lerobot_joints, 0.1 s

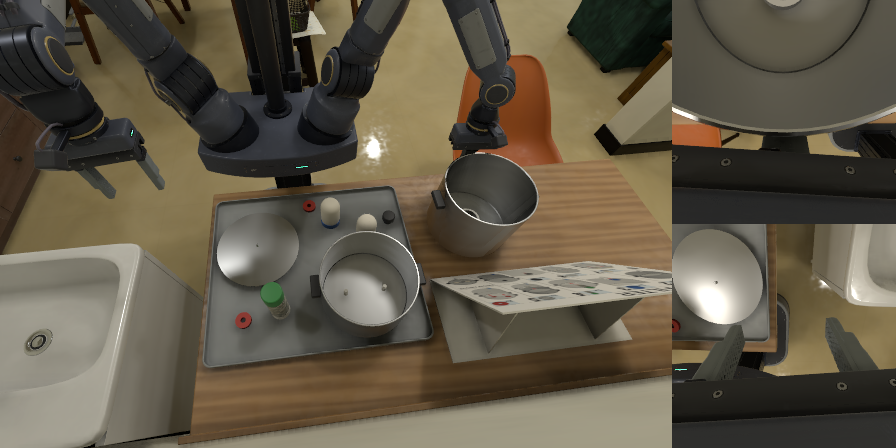R joints -44 6 -38 99 -15 74 4, 408 -231 289, 8 4 -100, 11 -99 -3, 76. L joints 11 11 -48 114 8 38 111, 272 493 99, 14 -1 -99, -8 -100 0, 0. Torso joints 518. Base. Camera 783 89 735, -50 6 -86, 11 99 1
{"right_j1.pos": -44.0, "right_j2.pos": 6.4, "right_j3.pos": -37.8, "right_j4.pos": 98.9, "right_j5.pos": -15.0, "right_j6.pos": 73.9, "right_j7.pos": 3.5, "right_grip.pos": 69, "left_j1.pos": 11.5, "left_j2.pos": 10.9, "left_j3.pos": -48.0, "left_j4.pos": 114.5, "left_j5.pos": 7.8, "left_j6.pos": 37.7, "left_j7.pos": 111.3, "left_grip.pos": 0, "t1.pos": 517.6, "forward.pos": 0.0, "left.pos": 0.0, "turn_left.pos": 0.0}

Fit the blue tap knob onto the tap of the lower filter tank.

{"right_j1.pos": -51.0, "right_j2.pos": 8.9, "right_j3.pos": -36.9, "right_j4.pos": 101.2, "right_j5.pos": -12.4, "right_j6.pos": 68.3, "right_j7.pos": 6.5, "right_grip.pos": 50, "left_j1.pos": 10.9, "left_j2.pos": 9.5, "left_j3.pos": -48.6, "left_j4.pos": 115.1, "left_j5.pos": 6.3, "left_j6.pos": 38.3, "left_j7.pos": 112.0, "left_grip.pos": 0, "t1.pos": 518.1, "forward.pos": -0.1, "left.pos": 0.0, "turn_left.pos": 0.0}
